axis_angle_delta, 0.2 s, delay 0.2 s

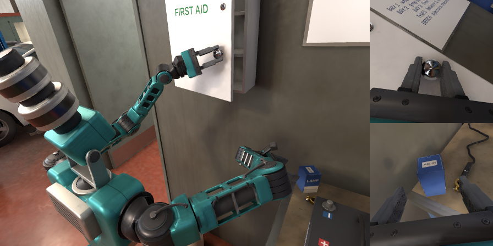R 630 -398 1011, 52 -74 -42, -82 -57 0, 94. L 550 -119 1484, 56 -79 26, -10 -38 -92, 34. Camera -145 -483 1618, 70 55 -46, 58 -81 -9

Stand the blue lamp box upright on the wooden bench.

right position: 0.0 0.0 0.0
left position: 5.0 -1.2 0.0; rotation: 0.02 0.05 1.00 9.4; gripper: 0.0
